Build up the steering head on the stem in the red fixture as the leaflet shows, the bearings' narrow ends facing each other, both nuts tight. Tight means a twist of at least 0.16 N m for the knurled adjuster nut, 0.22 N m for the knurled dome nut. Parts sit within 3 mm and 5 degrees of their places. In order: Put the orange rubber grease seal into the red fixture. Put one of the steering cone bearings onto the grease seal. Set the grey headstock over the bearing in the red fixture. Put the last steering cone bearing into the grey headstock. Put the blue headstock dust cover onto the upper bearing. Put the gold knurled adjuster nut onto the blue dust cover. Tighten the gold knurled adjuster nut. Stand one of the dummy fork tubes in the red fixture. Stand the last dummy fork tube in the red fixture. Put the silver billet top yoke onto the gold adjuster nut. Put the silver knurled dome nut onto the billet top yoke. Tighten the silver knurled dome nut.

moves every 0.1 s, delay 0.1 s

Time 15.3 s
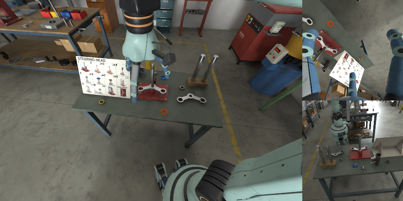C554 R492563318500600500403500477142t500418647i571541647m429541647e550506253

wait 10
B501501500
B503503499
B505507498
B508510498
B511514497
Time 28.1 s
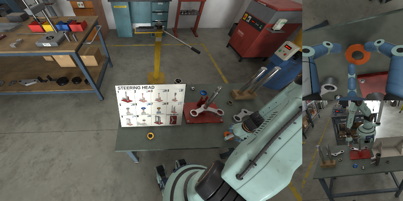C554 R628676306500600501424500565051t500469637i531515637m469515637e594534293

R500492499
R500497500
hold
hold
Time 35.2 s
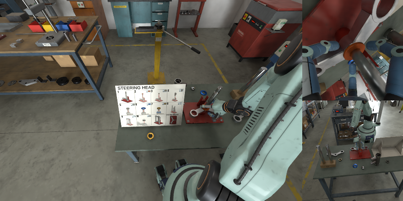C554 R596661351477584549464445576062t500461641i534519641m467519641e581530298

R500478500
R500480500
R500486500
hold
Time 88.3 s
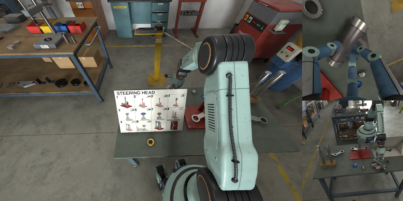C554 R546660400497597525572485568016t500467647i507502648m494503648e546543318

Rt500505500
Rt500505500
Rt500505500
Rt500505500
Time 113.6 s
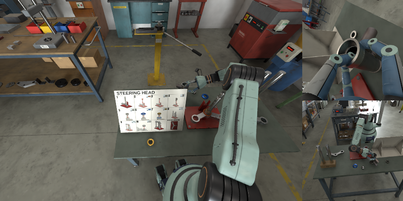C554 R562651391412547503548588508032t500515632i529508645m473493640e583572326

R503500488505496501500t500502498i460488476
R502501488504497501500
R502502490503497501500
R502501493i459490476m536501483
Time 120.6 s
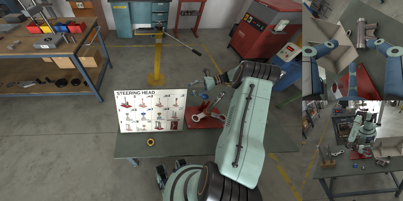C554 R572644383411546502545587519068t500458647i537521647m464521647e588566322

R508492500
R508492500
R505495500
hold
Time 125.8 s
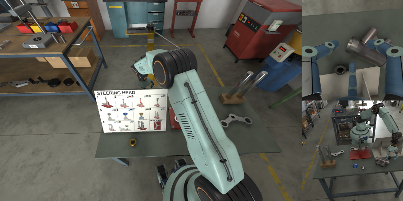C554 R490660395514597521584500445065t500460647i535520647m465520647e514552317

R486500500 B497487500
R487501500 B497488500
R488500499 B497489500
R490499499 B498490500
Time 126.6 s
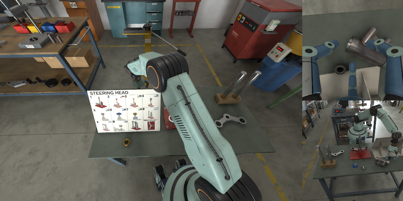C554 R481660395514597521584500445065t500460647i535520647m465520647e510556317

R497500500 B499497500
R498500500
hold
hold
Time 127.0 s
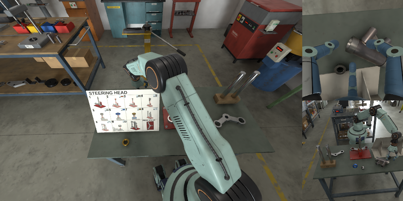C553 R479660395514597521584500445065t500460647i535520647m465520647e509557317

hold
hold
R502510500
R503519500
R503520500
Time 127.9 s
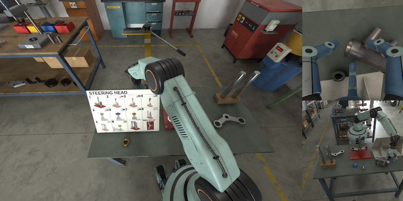C553 R480669395514597521584500445065t500460647i535520647m465520647e508561319

R500511500
R500511500
R500510500
R500506500
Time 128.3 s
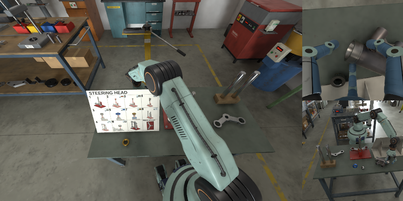C554 R480675395514597521584500445065t500460647i535520647m465520647e508564320

hold
Ri500502500
hold
Rt500505500i495499500m505497500
hold
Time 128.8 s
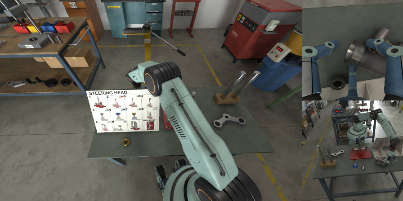C554 R480676395514597522584500445065t500460647i536519647m465520647e508565320

Rt500505500
Rt500506500i495499500m505497500
Rt500506500i495499500m501500500
Rt500506500i499501500
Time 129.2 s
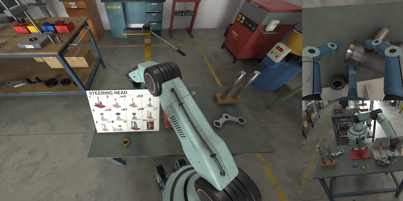C554 R480676395514597521584500445054t500467647i532517647m469517647e508565320

Rt500506500
Rt500506500
Rt500506500
Rt500506500
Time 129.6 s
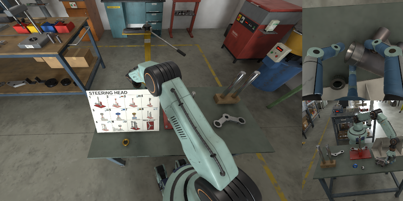C554 R480676395514597521584500445049t500475647i533517647m469518647e508565320

Rt500505500
Rt500505500
Rt500505500
Rt500505500
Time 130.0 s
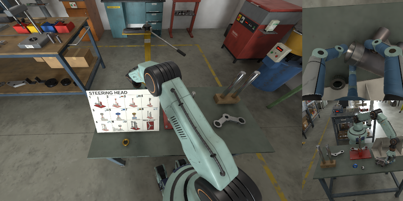C554 R480676395514597521584500445045t500481647i533517647m469518647e508565320

Rt500506500
Rt500506500
Rt500506500
Rt500506500
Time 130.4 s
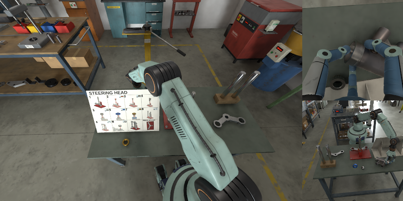C554 R480676395514597521584500445040t500488647i532517647m469518647e508565320

Rt500506500
Rt500502499i498501499m502499499
Rt500507495i487494496m513493496
Rt500517488i473486489m527485488
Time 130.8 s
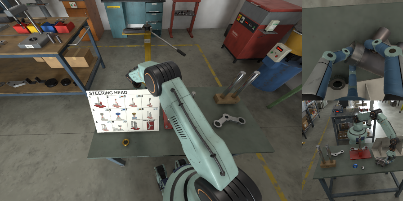C554 R480676395514597521584500445036t500494646i532517646m469518647e508565320

Rt500525480i461479477m539478476
Rt500522482i459479474m541478473
Rt500518486m540480474
Rt500514490i459483476m540482476
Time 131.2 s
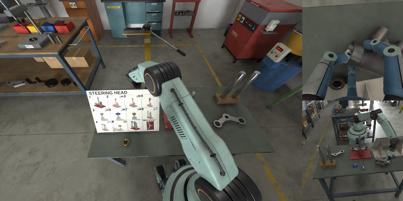C553 R481676395515597521583499445029t500505638i530511644m472512644e507566321

Rt500510493i458485476m540485477
Rt500506496i457487475m541486476
Rt500505497m541487476
Ri456488475
Rm541488476
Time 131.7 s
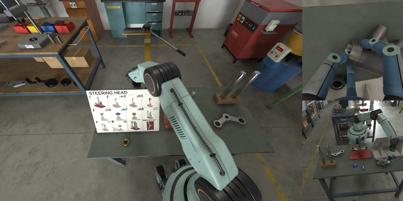C554 R481676395515597521584499445030t500508637i530509644m472510644e507566320

Ri457489475
R499499500t500505496
Rt500505497m542489476
Rt500504498i456490475
R500498500
R501495500502500503500
R503490500504500506500m542490476
R507484499506500508500t500504497i455491474
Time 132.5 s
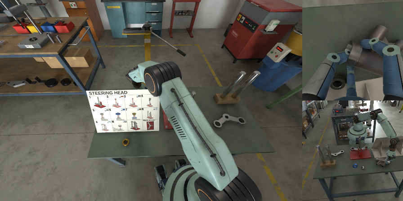C554 R481675395512597522584502445029t500507639i530509644m472510644e509562320

R510480499506499509500
R512480498504496508500t500503498i455490473m543491476
R514480497503493507500t500501500m544493476
R515482497502491505500i457491474
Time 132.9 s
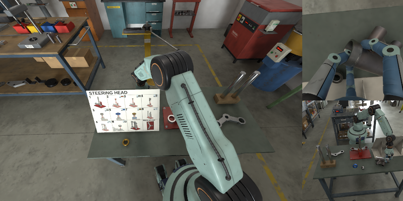C554 R484669395501596528584514448030t500508637i529510644m471507644e514553317

R514483496502491504500t500499501i457490474m545497476
R512486495501491503500m546500476
R511489495500491503500t500511490i462483477m539492479
R510493496500492503500t500512489
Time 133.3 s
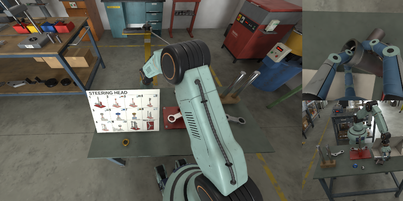C554 R490662393489595530589522461029t500508638i529512645m472502643e522544314

R509493497501493502500t500509492
R508492497501494502500t500504497m539496480
R507493497501494503500m540499481
R508494497501494503500i462485477
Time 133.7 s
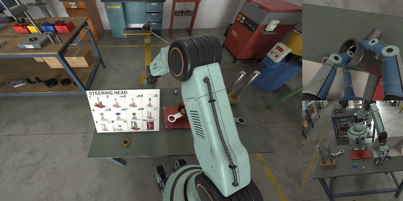C554 R493659391483594529591526469032t500513634i528510645m472496641e525541313

R508495497500494503500m540501481
R507495497500494503500m540502481
R507496497501494504500i461485476
R507497496501494504500m540504482
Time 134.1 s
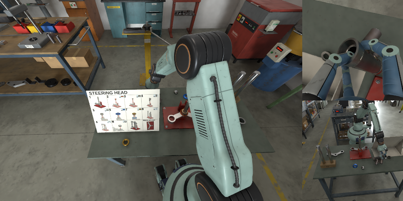C554 R496657390476593527592531477031t500512635i528510645m472495641e529539313

R507497496501494504500
R507497496501494505500m541505482
R507497497501494506500i462484476
R507496496500494506500t500503498m541506482
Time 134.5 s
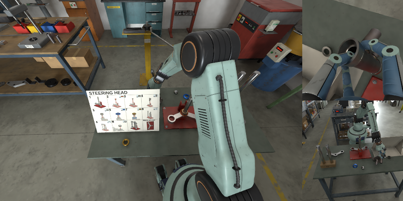C554 R498656389465590525591539486032t500513634i528511645m472495641e534538313

R508496496500494507500
R509496496501493509500t500502498i461484475
R510496497501492510500m542506481
R512496498500491512500i461484475m542507481
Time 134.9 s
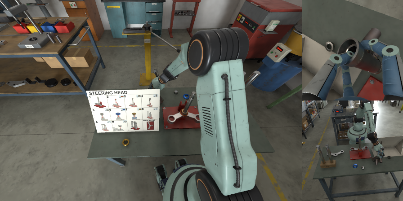C554 R501654387453585521587549495031t500512635i529510645m472495641e539538314

R513496498500491514500
R512496499500492514500t500502498i461483475
R510497499500494512500m542508481
R507498499500496508500t500502499
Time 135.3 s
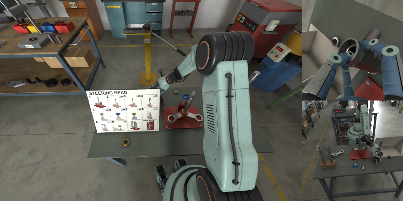C554 R506652386435575514576565505031t500511635i528510645m472495641e546543318

R503499500500498505500m543508481
R501499500500499503500m543509481
hold
Rt499503497i462482474
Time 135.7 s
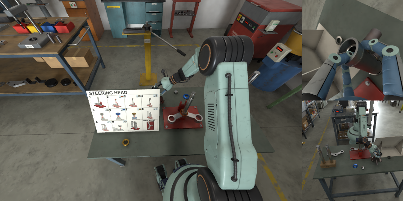C554 R507652386430570512571570507030t500511636i528510645m472495641e548544319

Rm543510481
R501499500500500501500t499503497
R503499499499499505500t499503497
R506499498499497509500t499503498m544511481
R509500497498496511500t499502499
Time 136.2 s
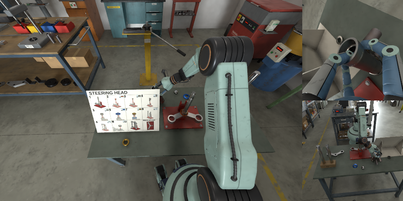C554 R508652385427567510568573506030t500511635i529510645m472495641e550546321

R510500496498497512500t499502499
R509500495498497513500t499503498
R508500496498496513500t499504497
R509501496497496513500t499504497
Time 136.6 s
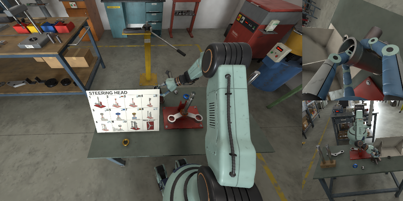C554 R512651383416554504554584507029t500509637i531507644m473497641e555553325

R509501496497496513500
R509502496497496513500i458487475
R508502496497496514500m541506481
R508502496497497514500i457489475
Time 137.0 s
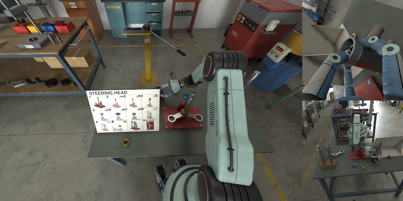C553 R516651382408538496538592505029t500509637i532505644m475500642e561563329

R508503496497497514500m540503480
R508503496498496514500i456491475m540501481
R507503497498496513500i455492475
R505503497498497511500t501505496m539498480
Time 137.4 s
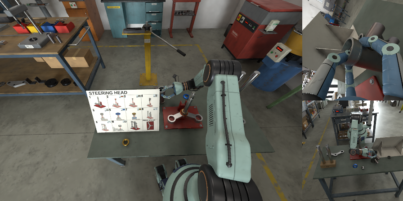C554 R520651380402520490520598503029t500509637i533505644m475504643e565574332

R503503497498498508500t501505496i454493475m539497480
Rt501507495i454494475m538496480
Rt501507495i453495475m538494479
Rt501507495i453496474
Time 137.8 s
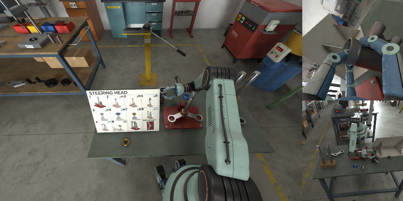C553 R521651379401511487511599502028t500507638i533504644m475504643e566578333

Rt502507495i452497474m538493478
Rt502507495m537492479
R499502500t502507495i452498474
R498502500t502507495i451499474m536491479
R497502500t503507495m536491480
R497501500t503507495i451499474m535491480
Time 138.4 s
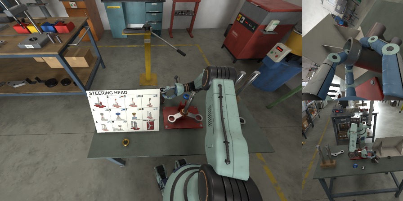C554 R520651380401511487511599503028t500507638i532505644m474504643e566578333

Rt503507495i451499474m535490480
Rt503507495i451499474
Rt503507495i451500473m536488479
Rt503507494
R500499500500500500500t503507494i450501473m536487479
Rt504507495
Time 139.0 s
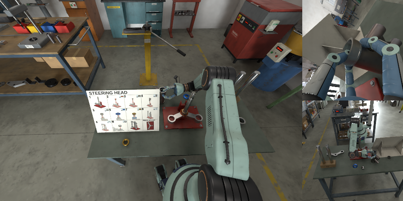C554 R520651380401512487511599503029t500508637i531506644m473504643e566578333

Rt504506496m535488480
Rt504505496i453499474m538491479
Rt503505496i455497475m540493478
Rt503505496i458494476m541493477
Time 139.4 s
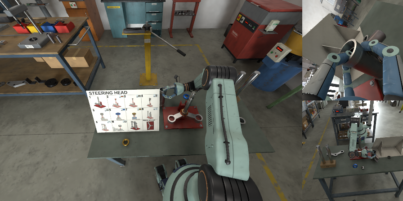C554 R520650380401512488511599505030t500510636i526512643m470498642e566577333

R499503498t502502499i477497491m520494492
R499504498497500501500t500499500i500500501m500500501
R498504498t500497500i502501500m498501500
Rt500496499i503503500m497503500
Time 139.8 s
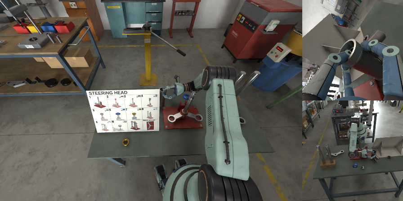C554 R520651380401510487510599503030t500507637i528510644m468497643e566578333

Rt500482502i510510501m491509501
Rt500462507i518515503m486520503
Rt500461508i521517502m491520503
Rt500459508i499506502m509512502
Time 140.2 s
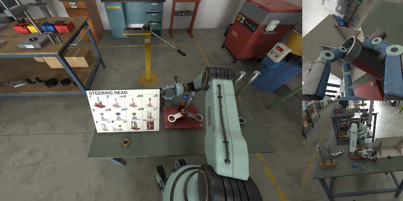C554 R520651380401510487510599502056t500481642i540520646m458510645e566579333

Rt500449503i489497501m513504501
Ri489495500m512499500
Ri501501500m505499501
Rt500509500i492495498m508496498
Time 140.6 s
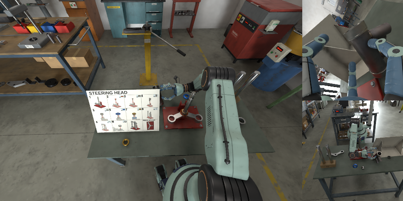C554 R520651380401510487510599502083t500430648i536521647m468518646e566579334

Rt500535499i475485491m523487490
Rt500520499i496497500m500500501
Rt500513499i500500502m494503503
Rt500511500m488507505
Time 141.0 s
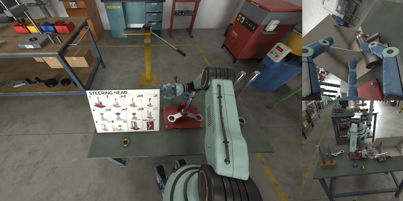C554 R520651380401510487510599502051t500450647i524514644m480512644e566579334

Rt500512500
Rt500512500
Rt500509498i488493496m511493496
Rt500520493i473484487m527484487
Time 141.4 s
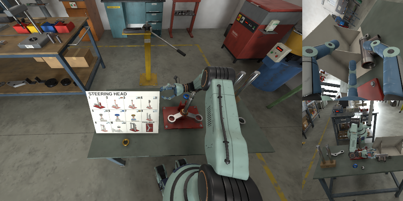C554 R520651380401510487510599502054t500461647i529517647m471517647e566579334

Rt500502500i502501500m498501500
hold
R500499501
hold
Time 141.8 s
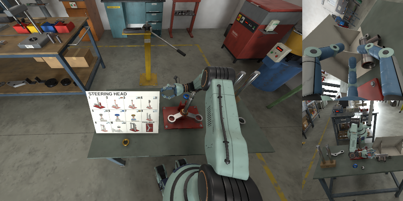C554 R520651380401510487510599502043t500468646i525514645m476514645e566579334

R500498500m497502501
R500498500
R500498500
R500498501
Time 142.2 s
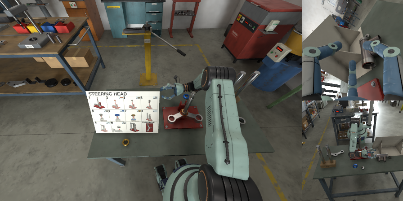C554 R520651380401510487510599502051t500467647i529516646m471516647e566578333

R500497501
hold
R500498500
R500498500
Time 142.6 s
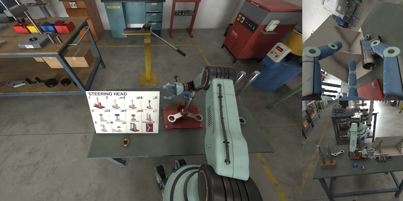C554 R520650380401510487510599502051t500467647i529516646m471517647e566578333

hold
hold
hold
R499493499504499496500t500493500i506504500m494504500
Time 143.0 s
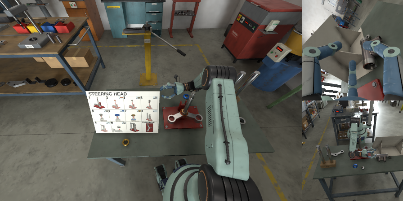C554 R520649380401510487510599502051t500467647i529516646m471517647e566577333

R496487499509498492500t500481500i517510500m483510500
R492485498514496488500t500470500i526515500m474515500
R489485497517495486500t500464500i532519500m468518500
R487488497518493484500t500476500i525514500m475514499
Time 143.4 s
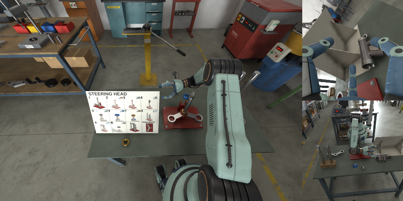C554 R517644379404526486523596518096t500443647i548527647m452528648e563568331

R486492497518492484500t500486499
R486495497518490484500t500493499i505503499m495503499
R485498497517489484500
R486500497516488484500t500498500
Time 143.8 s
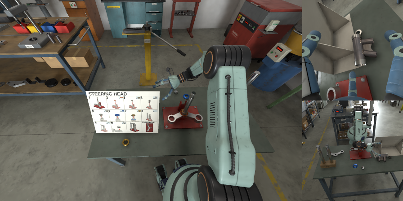C554 R511642378417554485541577549140t500421646i567539647m433539647e553550323

R487502497515488484500t500501500
R488503497514486484500
R487505497513485484500
R488506498512485484500
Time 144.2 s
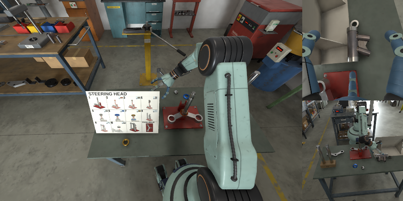C553 R506644377436575483544554572140t500422646i567539646m433539647e545544319

R489507498512484484500
R489508497511482484500
R489509497509482484500
R489510498508482484500
